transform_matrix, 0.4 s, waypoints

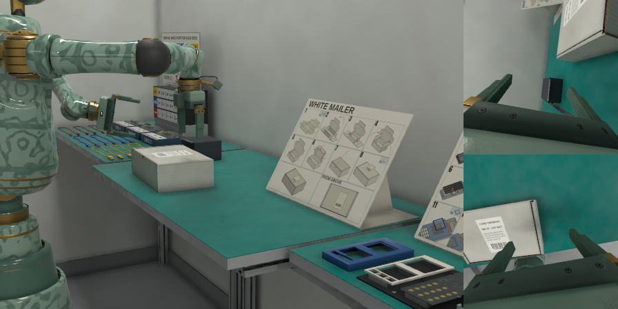R 510 -181 176, 1 0 -100, 9 -100 0, 110. L 441 206 171, 90 -40 -18, -16 8 -98, 110. Base. Camera -61 -1791 450, 39 90 -20, 92 -40 0
right matrix: 0.995 0.095 0.014 0.510 0.095 -0.996 0.002 -0.181 0.014 0.000 -1.000 0.176; gripper: 0.110
left matrix: -0.409 -0.161 0.898 0.441 -0.912 0.079 -0.401 0.206 -0.006 -0.984 -0.180 0.171; gripper: 0.110
base: 0.000 0.000 0.000

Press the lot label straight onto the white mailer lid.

right matrix: 0.981 0.192 0.002 0.469 0.192 -0.981 0.003 -0.235 0.002 -0.003 -1.000 0.199
left matrix: -0.408 -0.161 0.899 0.441 -0.913 0.080 -0.400 0.206 -0.008 -0.984 -0.179 0.171
